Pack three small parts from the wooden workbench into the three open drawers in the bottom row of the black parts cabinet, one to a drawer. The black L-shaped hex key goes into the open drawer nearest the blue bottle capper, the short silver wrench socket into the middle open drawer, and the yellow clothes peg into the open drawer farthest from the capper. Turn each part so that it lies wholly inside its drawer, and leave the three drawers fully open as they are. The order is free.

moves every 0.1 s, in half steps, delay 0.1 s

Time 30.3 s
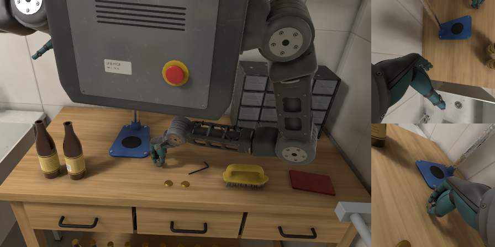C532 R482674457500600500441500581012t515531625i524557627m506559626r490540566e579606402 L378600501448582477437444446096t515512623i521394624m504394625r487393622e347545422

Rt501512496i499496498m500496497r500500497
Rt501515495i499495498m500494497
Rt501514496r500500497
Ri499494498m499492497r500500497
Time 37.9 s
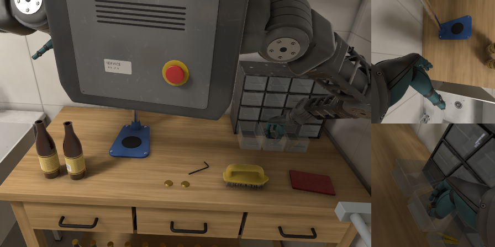C532 R602671499500600500448500585024t515527624i524566625m506566625r490541562e617572405 L378600501448582477437444446096t515512623i521394624m504394625r487393622e347545422

Rr500499504
hold
hold
R500480500
R500456500
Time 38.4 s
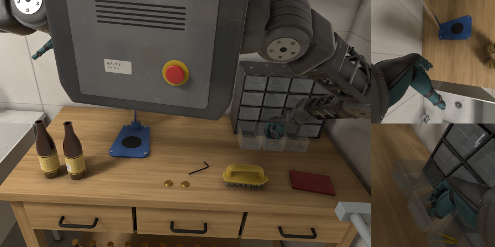C532 R602671498500600500448500585024t515528624i524566625m506566625r490540566e618571405 L378600501448582477437444446096t515512623i521394624m504394625r487393622e347545422

R501434498e528452487
R500422489
R501424464
R501436436 L501500498
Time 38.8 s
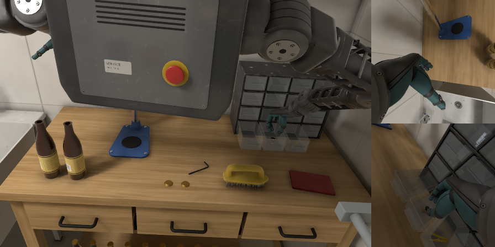C532 R602656497501600501448500585023t515528624i524566625m506566625r490540566e624560399 L378600501448582477437444446096t515512623i521394624m504394625r487393622e347545422

R498456431
R497470445
R497486469
hold
